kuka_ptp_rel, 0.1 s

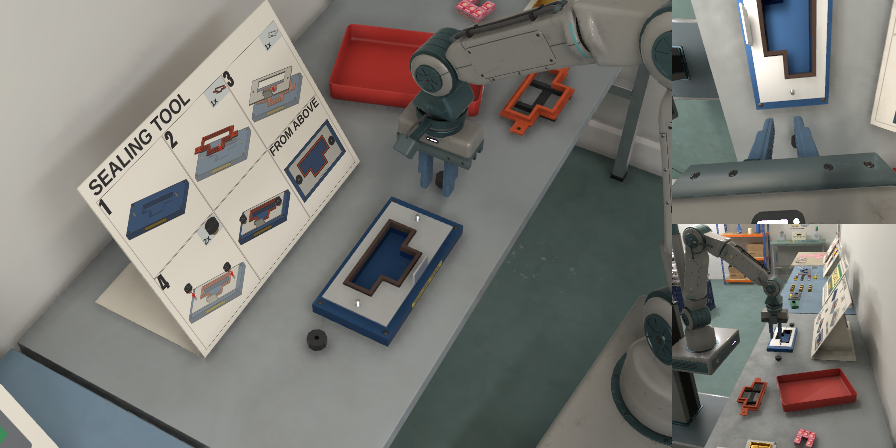R joints 31 14 28 116 -7 53 -95, 473 -46 85, -1 1 -100, 99 11 -1, 24. Torso joints 380. Base. Camera -48 834 1194, 41 -50 -76, -80 -60 -3

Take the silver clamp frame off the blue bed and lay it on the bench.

PTP_REL {A1 -1.86, A2 -1.25, A3 0.91, A4 1.70, A5 0.46, A6 -0.55, A7 2.73}
GRIP(21.1)
